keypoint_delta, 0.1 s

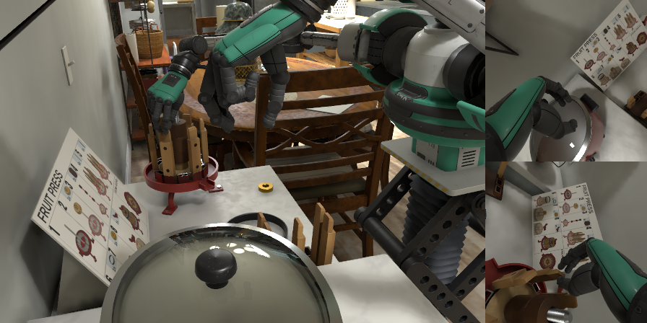R -210 356 1001, -27 96 2, -34 -8 -94, 11, tips 15 32 125, 24 57 126, 6 58 125, -10 43 56, -22 41 51. L 1 163 482, 1 100 1, 100 0 -4, 33, tips 15 -23 124, 23 -71 126, 6 -71 125, -10 -40 66, -22 -39 59. Base. Camera 591, -1 42 91, 100 3 0

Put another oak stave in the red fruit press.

R513479490505502508503500479t500495500i500510500m500508500r500498504l500498503 L501500500504500500495500500t500500500r500500500l500500500 B500500500
